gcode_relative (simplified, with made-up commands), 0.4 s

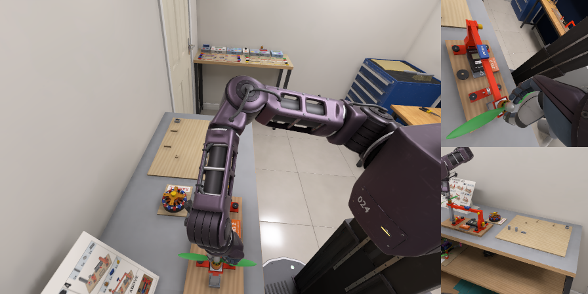R 447 -39 1078, 33 9 -94, -91 -25 -35, 23, tips 12 21 104, 20 58 105, 6 57 105, -8 34 56, -18 33 50. Base. Camera 501 153 1614, -17 -73 -66, -98 19 4

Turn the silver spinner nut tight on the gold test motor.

G91 G1 X0.2 Y0.0 Z-0.3 A0.3 B0.5 C-0.3 S12.4
M100 (thumb) -0.2 4.9 0.0
M100 (index) 0.0 -6.2 -0.3
M100 (middle) -1.0 -5.9 0.0
